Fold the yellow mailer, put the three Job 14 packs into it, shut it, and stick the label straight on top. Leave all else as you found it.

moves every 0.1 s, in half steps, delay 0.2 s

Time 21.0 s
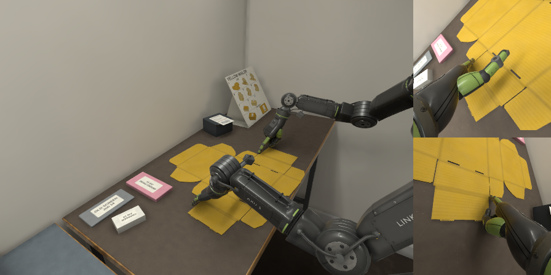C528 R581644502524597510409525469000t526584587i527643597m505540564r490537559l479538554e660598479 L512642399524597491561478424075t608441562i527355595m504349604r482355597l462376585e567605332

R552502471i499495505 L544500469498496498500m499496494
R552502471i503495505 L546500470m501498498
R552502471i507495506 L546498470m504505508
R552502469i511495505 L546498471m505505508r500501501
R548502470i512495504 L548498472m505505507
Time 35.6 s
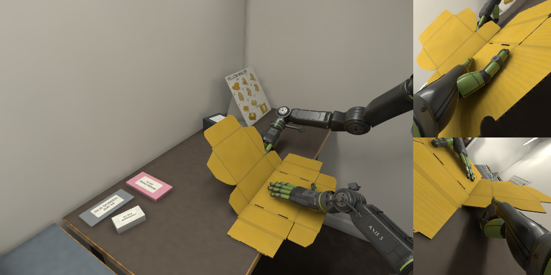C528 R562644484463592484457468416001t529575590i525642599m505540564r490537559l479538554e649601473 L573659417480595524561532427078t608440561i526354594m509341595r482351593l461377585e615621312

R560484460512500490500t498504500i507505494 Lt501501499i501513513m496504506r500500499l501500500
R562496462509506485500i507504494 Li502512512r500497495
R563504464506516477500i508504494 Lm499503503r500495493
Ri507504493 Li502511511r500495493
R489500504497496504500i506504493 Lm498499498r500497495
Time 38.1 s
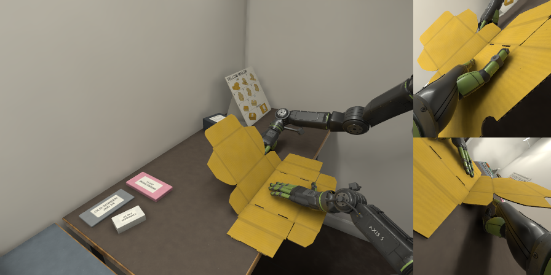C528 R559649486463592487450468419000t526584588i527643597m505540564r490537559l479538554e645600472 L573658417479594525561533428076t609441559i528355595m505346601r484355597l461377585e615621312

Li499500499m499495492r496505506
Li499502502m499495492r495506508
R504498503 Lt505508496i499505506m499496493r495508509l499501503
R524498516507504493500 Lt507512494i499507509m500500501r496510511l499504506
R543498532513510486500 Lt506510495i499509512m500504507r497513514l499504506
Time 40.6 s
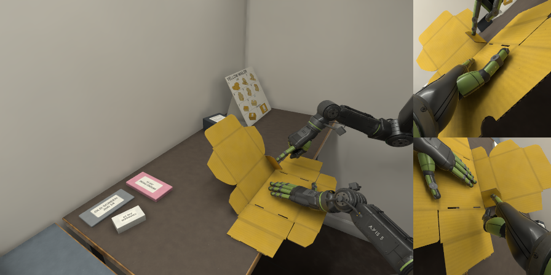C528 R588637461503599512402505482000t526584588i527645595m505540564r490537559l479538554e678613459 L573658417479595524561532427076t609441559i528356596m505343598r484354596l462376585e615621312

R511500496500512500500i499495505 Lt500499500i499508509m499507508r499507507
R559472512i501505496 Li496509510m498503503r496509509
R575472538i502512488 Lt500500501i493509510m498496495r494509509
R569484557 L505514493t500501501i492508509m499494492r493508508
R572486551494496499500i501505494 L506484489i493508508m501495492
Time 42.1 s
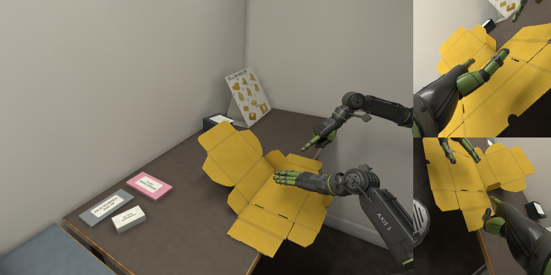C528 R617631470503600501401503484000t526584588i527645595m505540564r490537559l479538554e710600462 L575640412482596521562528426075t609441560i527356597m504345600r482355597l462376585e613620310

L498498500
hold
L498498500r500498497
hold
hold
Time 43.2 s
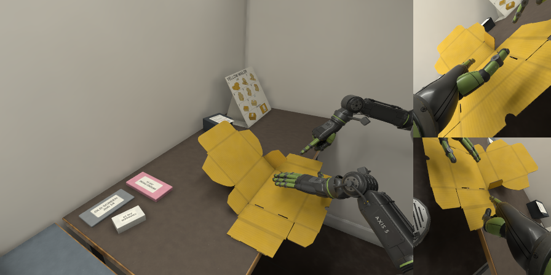C528 R617637471503600501401503484000t526584588i527645595m505540564r490537559l479538554e710606462 L575645412482596521562528426074t609441560i527357597m504346602r483355598l462376585e612626310

Re500506500 L498504500e500506500
hold
hold
hold
Rt499497505i499497503m500497504r501497504l501498504
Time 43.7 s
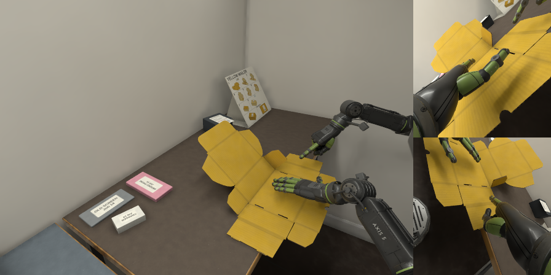C528 R617640471503600501401503484000t526584588i527645595m505540564r490537559l479538554e710608462 L575648412482596521562528426074t609441560i527357597m504346602r483355598l462376585e612629311

R500498498t510482519i497488513m501500510r500500509l501500508
Rt514471526i496491509m501501510r500500510l501501508
Rt515471522i497486513m500502511r499501510l501501509
Rt517468515i499485512m499503511r498502510l500502509
Rt518459510i501484511m499504511r499503510l500502509
Rt517455505i501483510m500505511r499504511l499503509
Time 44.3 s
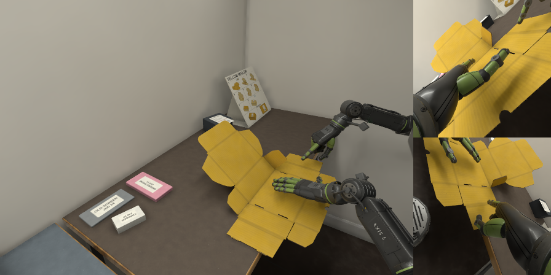C528 R617640471503600501401503484014t540556614i523630611m506540577r490537571l480537565e710608462 L575648412482596521562528426074t609441560i527357597m504346602r483355598l462376585e612629311

Rt517458497i500483508m500506511r500505510l499504509
Rt516468490i499482507m500507510r500506510l500503508
Rt516480488i499482505m499508510r500507510l500502506
Rt515490489i499481504m499509510r500508510l500501505
Rt514497490i499481502m499510509r499509509l500501505
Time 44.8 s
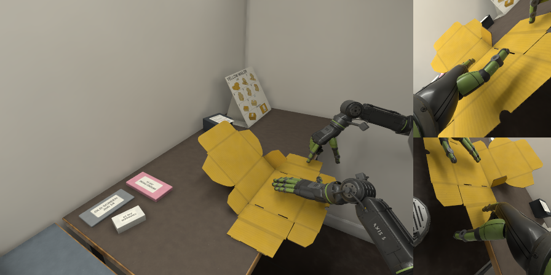C528 R617640471503600501401503484062t567499615i523603625m506549594r489544587l478541579e710608462 L575648412482596521562528426074t609441560i527357597m504346602r483355598l462376585e612629311

Rt514501490i499481501m500511509r500510509l500501505
Rt514504490i499482500m500511508r500511508l500501504
Rt513504489i499486498m500508506r500510507l500501504
R496498497t513505488i499491498m500505505r500508506l500501504
Rt512505487i499494498m500503505r500505505l500501504
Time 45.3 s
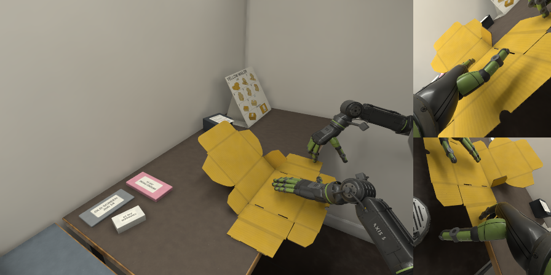C528 R617640471503600501401503484059t589495599i522574628m504564609r489558602l478543586e710608462 L575648412482596521562528426074t609441560i527357597m504346602r483355598l462376585e612629311

Rt510505489m500503505r500503505l500501504
R498498500t510505488m500503504r500503504l500501504
Rt509505488m500504504r499503504l500502504
Rt509506487m500504504r499504504l499502504 B496502501
Rt509508485m500504504r500504504l499502504 B485506505
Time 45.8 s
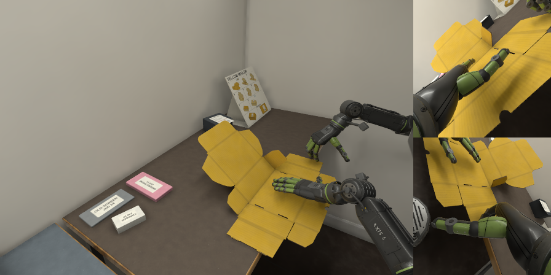C528 R617640471503600501401503484051t607502580i521566625m504570616r488566610l478545593e710608462 L575648412482596521562528426074t609441560i527357597m504346602r482355598l462376585e612629311

R501496496500500500500t508508484m500504504r500504504l499502504 B470512509
Rt507508483m500504504r500504504l499502504 B459517512
Rt506508483m500504504r500504503l502503504 B455519513
R503496494t504508483m500504503r500505503l504504503 B459517512
Rr500505503l504505503 B470512509
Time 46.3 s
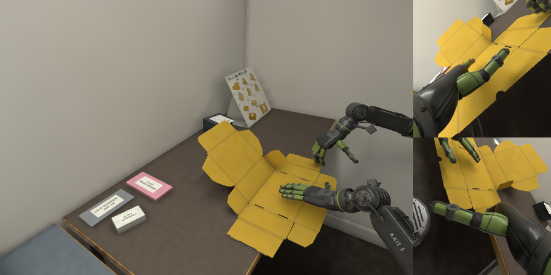C528 R623639458503600501402503481043t620514557i521566625m504577623r488573617l474549600e718608450 L583648398482596520564528428074t609441560i527357597m504346602r482355598l462376585e625629295

Rt501503494r500505503l504505503 B486506505
Rr500504503l504504503
Rl503504503
Rl503504502
Rl503504502
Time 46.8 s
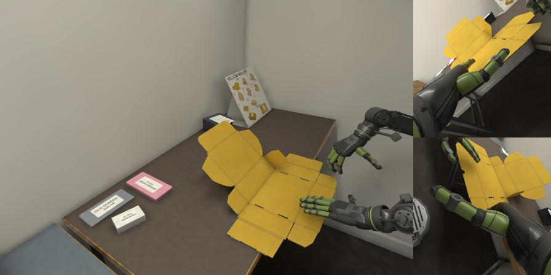C528 R628640448503600501402504479037t623521542i521566625m504580625r488580621l474556606e721608445 L589648388481596520565528430074t609441560i527357597m504346602r482355598l462376585e631629289

hold
hold
hold
hold
R480468497491492506500 L473502518498506500500
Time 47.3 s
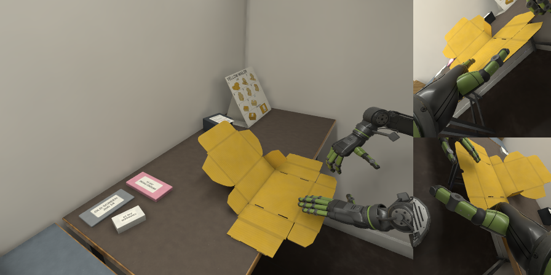C528 R628639448503600501402503479037t623521543i521566625m504580625r488581622l474561609e722608445 L590648387481596520565528430074t609441560i527357597m504346602r482355598l462376585e632629288

R465436492479482513500 L447502533498510498500
R454430494475480514500 L434504539498512498500
R450440495475480514500 L437504538498514498500
R444450494477480514500 L437502538498514498500l500500499
R440460495477480514500e432514518 L443502535498512498500
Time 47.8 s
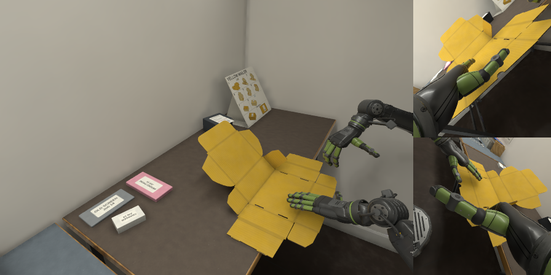C528 R620628447495599487406491468037t623521543i521566625m504580625r488581622l474561609e713607453 L579649395484597520560526424074t609441560i527357597m504346602r482355598l462376585e618628295

R436472497475480516500 L466500522l500500499
R433482498475480516500 L489498506l500500501
R431486498475480514500 Ll500500501
R429486498477482514500
R431488500477482514500 L503498496
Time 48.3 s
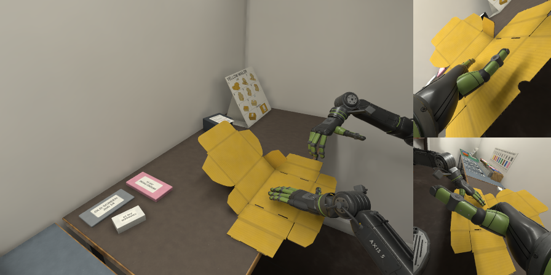C528 R603619446487592463416470455037t623521543i521566625m504580625r488581622l474561609e691610456 L569650401487597520555524420074t609441560i527357597m504346602r482355598l462376584e609626300

R431490500477480516500 Ll500499499
R435496501477480516500
R437506501477482514500
R439522501482486511500
R441536502486490508500
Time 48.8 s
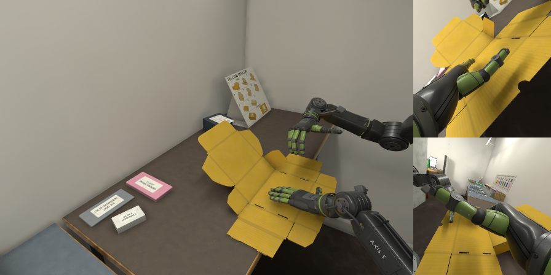C528 R584617445485579440431448449037t623521543i521566625m504580625r488581622l474561609e667610455 L569649401486597520555524420074t609441560i527357597m504346602r482355598l462376584e609626300

R443552502493494505500
R447560501
R469540501
hold
hold
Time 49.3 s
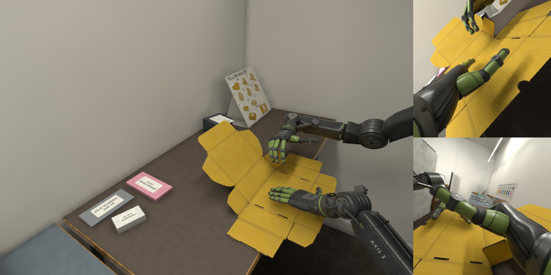C528 R568629446486572432438440450037t623521543i521566625m504580625r488581622l474561609e648603452 L569650401486597520555524420074t609441560i527357597m504346602r482355598l462376584e609626300

hold
hold
hold
hold
hold
hold
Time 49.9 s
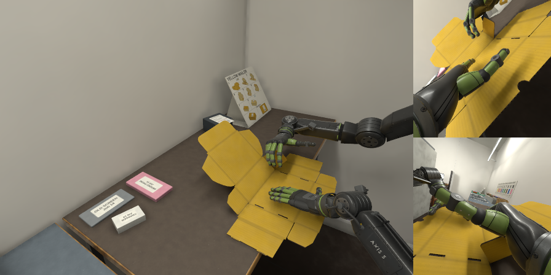C528 R568630446485572432437440450037t623521543i521566625m504580625r488581622l474561609e648603452 L570650401486597520555524420074t609441560i527357597m504346602r482355598l462376584e609626300

R500504500 L500510498
R498510502 L500524500
R493514503 L500530500
R493514505 L500528500
R493512505 L500528500
R493512503 L502528498m500502502r499496495
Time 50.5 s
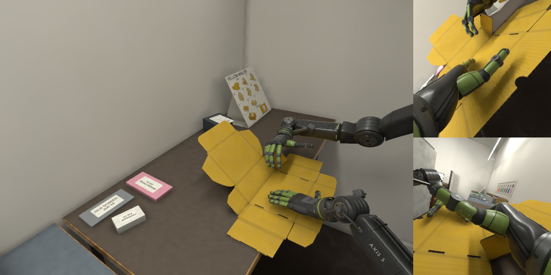C528 R567633448485572432437440450037t623521543i521566625m504580625r488581622l474561609e645601452 L569655401486597520555524420074t609441560i527357597m504346601r482355597l462376584e611626299

R496514499 L503524496m501505506r499495493
R498518500 Li501503503m501509510r499495493
R500520502 L500514498493502495500m502514515r500496493
R500516500502502498500 L501514496i502505506r500502502
R505510493510502492500 Li501509509m502515515r501503505
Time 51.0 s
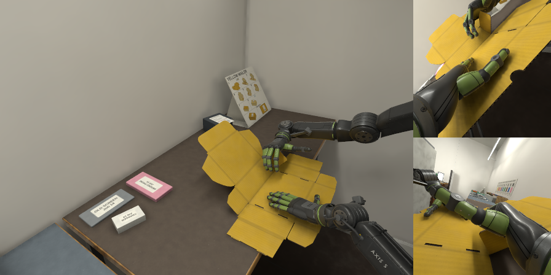C528 R565638448485572432437440450037t623521543i521566625m504580625r488581622l474561609e640597452 L569657402484596524554528421077t609441560i527354594m504343597r481349589l462376584e612627299

R515508484515502484500 L505516497491500494500i501510511
R520506479515506482500 Li500512512r500501501
R520506477515508482500 L505518495m502512512r500502502
R520506477513512486500 Li500511511m502509511r500503503
R518506479511516494500 Li500509510m502507509
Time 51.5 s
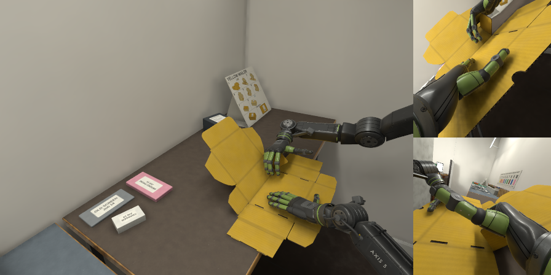C528 R568640446491581442430453446037t623521543i521566625m504580625r488581622l474561609e651606451 L569657402484596525554530421074t609441560i527357597m504346601r482353595l462376584e612627299

R518508479509516497500 Li500508509m501507509
R518510481506516501500 Li499508508m501509510r500501501
R516512480506518503500 Li499504505m501504505r500501502
R515514482506518503500 Li500501500m501499499r500502503
R515516482504518503500 Li500498497m501495492
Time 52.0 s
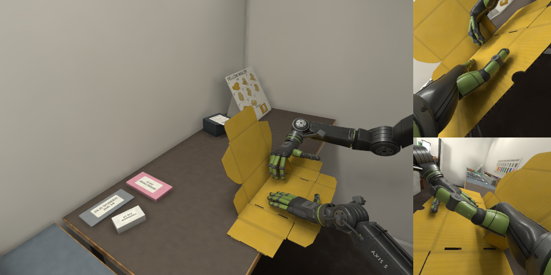C528 R572641441486587452421461452037t623521543i521566625m504580625r488581622l474561609e665614449 L569657402484595525554530421074t609441560i527357598m504346601r482355597l462376584e612627298

R513518482504518503500 Li501496494m501495492r501504504
R508514487502512500500 Li501500499m502495492
R505510495 Li501504504m501495492
Li501508509m501495492r501510511
Li501510512m499501501r501513514
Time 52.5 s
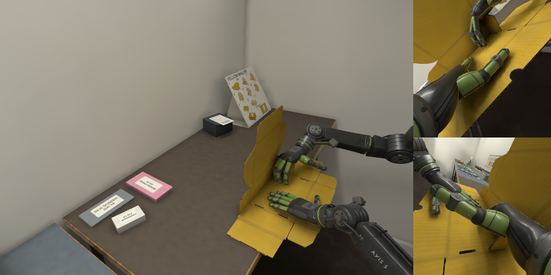C528 R574643438477589460417461461037t623521543i521566625m504580625r488581622l474561609e674618446 L569658402484596523554528421080t609441560i527353591m506340593r482351593l462376584e612627299

Li501508510m499506509r501514514
R500506498 Li501506508m499508512r501514514
R500506500 Li501507508m500507509
R498506500 Li501508509m500504505
R498506500 Lm500504505r502511511
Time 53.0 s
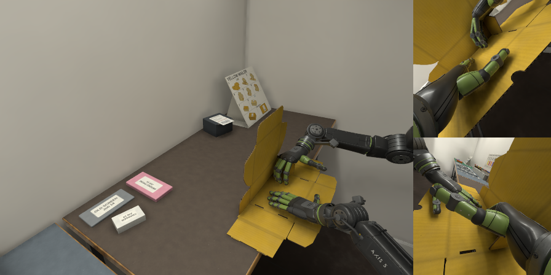C528 R574643438477589460417461461037t623521543i521566625m504580625r488581622l474561609e674618446 L569657402484596524554529421076t609441560i527356596m505344599r482355597l462376584e612627299

R500510500499500494500 Li500508508m499507507r502510510
R502512500500502490500 Lr503509509
R504514501500502488500 Li500505505m499506506r503507508
R504516501500502488500 Li501504504m499507507r503506507
R504516501500500490500 Li501503503r503505506
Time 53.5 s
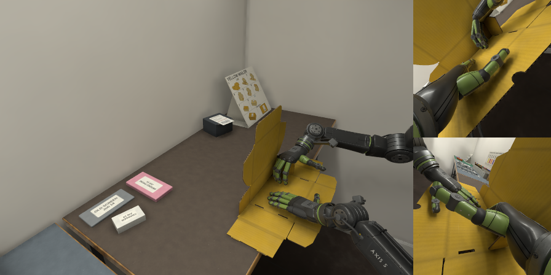C528 R574644439480590462415465461037t623521543i521566625m504580625r488581622l474561609e673617447 L569656402483596524554529421074t609441560i527358598m504346601r482356599l462376584e612627299

Ri501499500r499499499 Li500502502m499508509r503505505
Rm499499501r498498499 Li500502501r502501501
Ri501497499r497497499 Lm500507508r502498497
R502516498m498497501r498497500 Lm500508509r501498496
Ri499497499r499497501 L503516496i500503504m500509511r501498496
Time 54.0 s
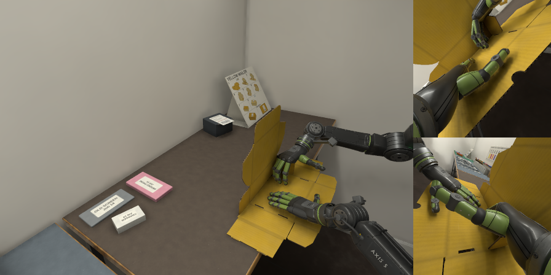C528 R574644439482592464414468460038t623521543i522567626m505581625r487581621l474561609e673617447 L569657402483596524554529421075t609441560i527356596m504345600r483354597l462376584e612627299

L501486496i500504506m500511512r499501500
L505456495i500505507m501514515r499502503
Ri500502501m500500499r503501500l496498500 L531462485499508496500m501507508
Rr504502501 L565488475507514497500i500499499m501500499r500502503
Rr505503501 L583504466509518497500i500497497m500493493
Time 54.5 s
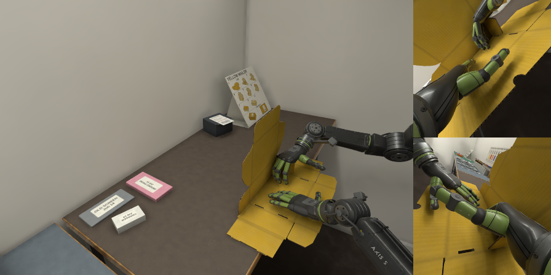C528 R574643439482591463414467460036t623521543i521564625m504580625r487580621l474561609e673617447 L572651400486596523553526419068t609441560i527360601m505355612r483354596l462376584e611626297

Ri500503501m501500500l496499500 L585504466511518498500i500497496m500494493
Ri500503501r499500500l496499500 L585506468511520496500
Ri500504501m500500501r497499499 L582508470511518498500i500498498m500494493e523488439
Ri499505501r497498499l496498499 L582508470511518498500i501496495m500494493e527486442
Ri499505500l495498498 L582506470511518498500e530484444
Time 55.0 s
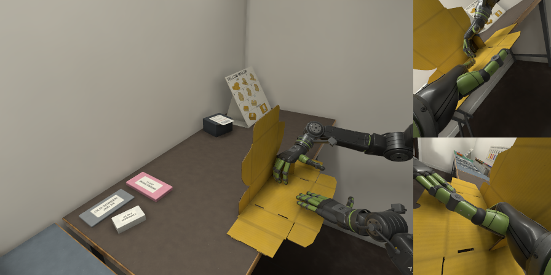C528 R574644439482592464414468460037t623521543i521565625m505581625r490582622l468559609e673617447 L593652393492594533540533414071t609441560i526359600m505350606r483355597l462376584e620625280

Ri500501500l495497498 L584506470513518498500m500499498
Ri501497500m499500501 L580510473511518498500i500499498
Ri501496500m498500501r499500500l499498500 L553530489507512497500m500502502
Rl502499501 L524552504
L510562514i500497496
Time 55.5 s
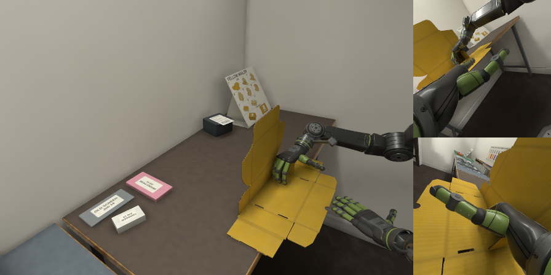C528 R574644439482592464414468460038t623521543i521568626m504580625r488581621l464557608e673617447 L616655386498590543526542413075t609441560i527356597m505346601r483355597l462376584e628621268

Rm501500500l502501501 L505560515
Rl501502501 L490536525i500497496
Rl500503501 L470510533
Rr501500500l499503501 L461498540
Ri499499499m500498500l498503500 L463494538
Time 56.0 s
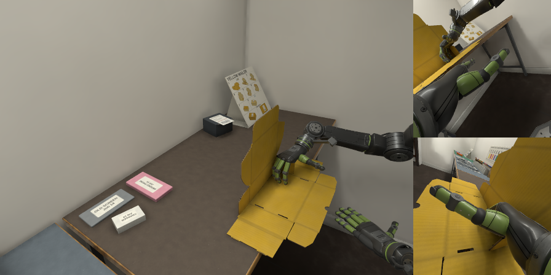C528 R574644440482592465414468460038t623521543i521566626m505581625r487581621l467558609e673617447 L615668392499590543526542413075t609441560i527356596m505347602r483355597l462376584e628624275

Ri499499498m499497499r501499501l497504500 L477470524496500499500
L491442505492500499500
Ri500500501m499499500r499500500l499499500 L492426499490500498500
Rm499499501 L487422504486500498500r499498498
Ri501500502r498500500 L476424512484500497500
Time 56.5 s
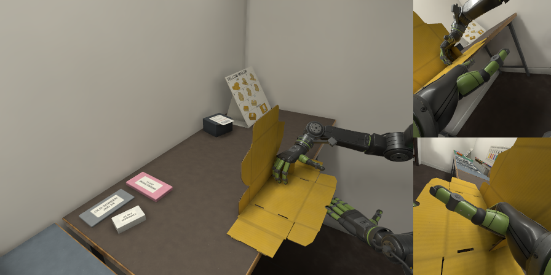C528 R574643440482592464414467461037t623521543i521565624m504580625r488581622l464561609e673617447 L611660396500592539526538411075t609441560i527356596m505347602r483357599l462376584e620625280

Ri501501502m499499502r499500500l501499500 L466428520484500497500r498495495
Ri502502502m500499501r501500500 L456440529484500499500r498494493l497497495
Ri501503501r501500500 L447454533486500500500r498491489l496497495
R503522492499500494500i501504500m500499499 L443470537486500498500r498492489l494497495
Ri500504499m501499499 L445484537488500498500r498495493l497497495
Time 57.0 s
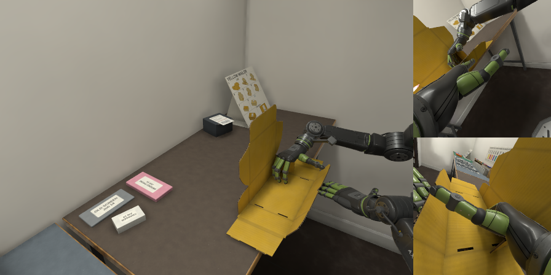C528 R574643440482591463414467461037t623521543i522566627m504581626r487581622l466558609e673617447 L604643400504597524527522406075t609441560i527356596m505347602r483358602l461376585e607625294

Ri499500498m501498498 L482494511498500500500r495496493l501498497
L522500481508498501500r494495493l504500500
Ri499497500m500499500 L537508472512498502500r492495493
Rm500501501 L530512477510500502500r493496493
Rl499500501 L516508489r495496493l500498497
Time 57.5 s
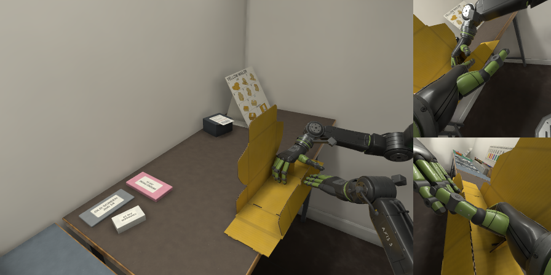C528 R574644440481592465414468461038t623521543i521568625m504579624r487581621l466558609e673617447 L600640402504597522527520406075t609441560i527356596m505347602r481352594l460376584e606624295

Rm499502502r501498501 L505504497r500497495
Ri500498499m499503502 Lr505502502
Rr500499500 Lr509505507
Lr511511513
Lr508511512
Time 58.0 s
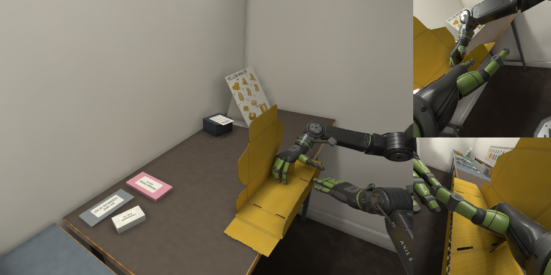C528 R574643440481592465414468461037t623521543i521565625m504581626r488581622l465558609e673617447 L603642400503597525526523406075t609441560i527355596m505347602r481351591l461377585e608625293

Ri500501501m500499499r500501500l501500499 Lr502510511
Rl501501499 Lr496501502l498496495
Rm501499498l501502499 Lr493495495l497496495
Rm501498499l501501499 L496502501500500500500r494493493l495497495
Ri500501500r499502500l500499500 L496500501i500499499r497495494l495497495
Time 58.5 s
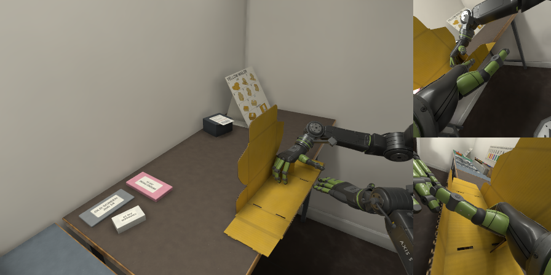C528 R574644440481592464414467461037t623521543i521566626m504581625r488580621l466559609e673617447 L603642400503597525527523406075t609441560i527355596m505347602r487362605l461376585e608625293

Ri501501499m500500501 Ll495498495
Lr499498498
Lr499499499l499498496
Ri500500501m499502502r501499501l499499501 Ll501496494
Rm498503502r501498501 Li500501501l504496494
